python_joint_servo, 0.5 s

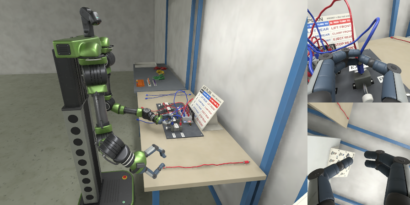R joints 75 13 114 40 -101 -80, 403 -612 281, 97 18 -16, 8 42 91, 24, tips 0 -21 130, 12 20 130, -12 20 131. L joints -16 -9 94 84 -34 -9, 590 26 107, 98 -18 2, -17 -96 -23, 0, tips 0 8 128, 12 -5 130, -12 -7 130. Torso joints 661. Base. Camera 289 -1182 804, 11 91 -40, 99 -12 0
right.servo_j([1.301, 0.224, 1.998, 0.702, -1.754, -1.399])
right.gripper.move(0.024)
right.move_thumb(0.000, -0.021, 0.130)
right.move_index(0.012, 0.020, 0.130)
right.move_middle(-0.012, 0.020, 0.131)
left.servo_j([-0.275, -0.164, 1.648, 1.465, -0.589, -0.149])
left.gripper.move(0.000)
left.move_thumb(0.000, 0.008, 0.128)
left.move_index(0.012, -0.005, 0.130)
left.move_middle(-0.012, -0.007, 0.130)
torso.move(0.661)
base.move(0.000, 0.000, 0.000)

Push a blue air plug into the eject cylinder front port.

right.move_thumb(0.000, -0.022, 0.129)
right.move_middle(-0.012, 0.020, 0.130)
left.servo_j([-0.274, -0.161, 1.626, 1.498, -0.589, -0.187])
left.move_thumb(0.000, -0.005, 0.119)
left.move_index(0.012, 0.004, 0.124)
left.move_middle(-0.012, 0.003, 0.124)
